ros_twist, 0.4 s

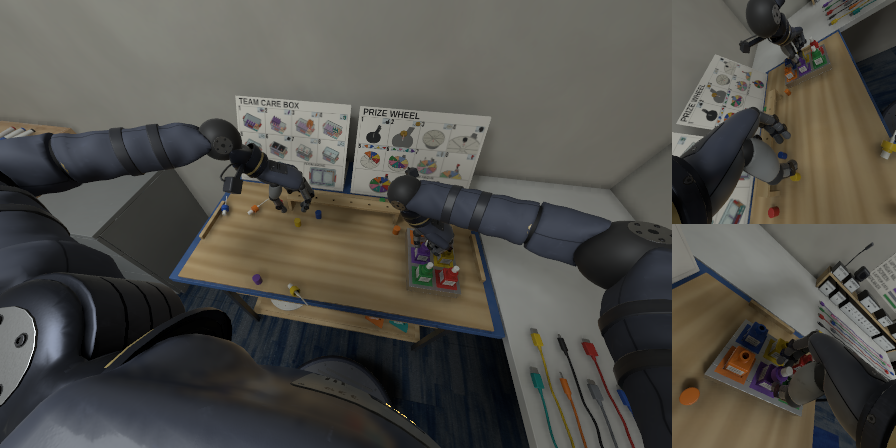R 517 -73 98, 1 0 -100, 18 -98 0, 27, tips 14 25 124, 24 68 125, 6 68 125, -10 43 58, -22 42 53. L 430 279 193, 0 0 -100, -57 82 0, 34, tips 15 -22 124, 23 -71 125, 6 -71 125, -10 -40 66, -21 -40 59. Base. Head 23 53. Camera 119 29 624, 56 24 -79, 39 -92 0

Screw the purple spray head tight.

right_twist: {linear: {x: 0.002, y: -0.001, z: 0.001}, angular: {x: 0.00, y: 0.00, z: 1.44}}
right_gripper: {position: 0.029}
right_thumb: {thumb_x: 0.000, thumb_y: 0.000, thumb_z: 0.000}
right_index: {index_x: 0.000, index_y: 0.000, index_z: 0.000}
right_middle: {middle_x: 0.000, middle_y: 0.000, middle_z: 0.000}
right_ring: {ring_x: 0.000, ring_y: -0.004, ring_z: 0.011}
right_little: {little_x: 0.000, little_y: -0.002, little_z: 0.008}
left_twist: {linear: {x: 0.000, y: 0.000, z: 0.000}, angular: {x: 0.00, y: 0.00, z: 0.00}}
left_gripper: {position: 0.034}
left_thumb: {thumb_x: 0.000, thumb_y: 0.000, thumb_z: 0.000}
left_index: {index_x: 0.000, index_y: 0.000, index_z: 0.000}
left_middle: {middle_x: 0.000, middle_y: 0.000, middle_z: 0.000}
left_ring: {ring_x: 0.000, ring_y: 0.000, ring_z: 0.000}
left_little: {little_x: 0.000, little_y: 0.000, little_z: 0.000}
cmd_vel: {linear: {x: 0.000, y: 0.000}, angular: {z: 0.000}}
head: {pan: 0.00, tilt: 0.00}
